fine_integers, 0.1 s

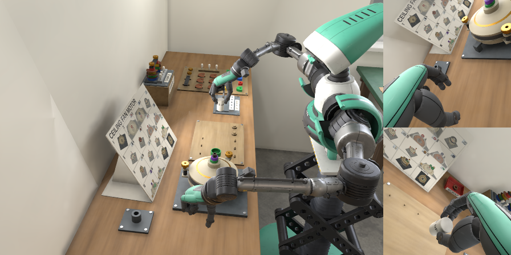R 459 -183 177, 0 0 -100, 100 1 0, 23, tips 16 26 124, 24 65 125, 7 63 125, -10 42 56, -22 42 51. L 488 495 151, -1 1 -100, -70 72 1, 52, tips 15 -13 124, 23 -80 125, 6 -80 125, -10 -40 66, -21 -39 59. Base. Camera 456 1283 926, 7 -85 -52, -99 -10 3
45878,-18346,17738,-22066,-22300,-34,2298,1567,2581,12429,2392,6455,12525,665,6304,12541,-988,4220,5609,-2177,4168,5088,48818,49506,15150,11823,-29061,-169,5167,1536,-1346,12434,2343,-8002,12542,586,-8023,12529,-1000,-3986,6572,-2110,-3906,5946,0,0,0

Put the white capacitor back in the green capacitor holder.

46313,-13328,18482,-22059,-22303,-36,810,1568,3904,12124,2327,6026,12403,632,5571,12249,-1011,4231,5602,-2136,4160,5081,48829,49542,15102,11816,-29057,-165,5193,1524,-1358,12434,2343,-7987,12542,568,-8070,12522,-1007,-3977,6571,-2074,-3912,5951,3,-6,-1
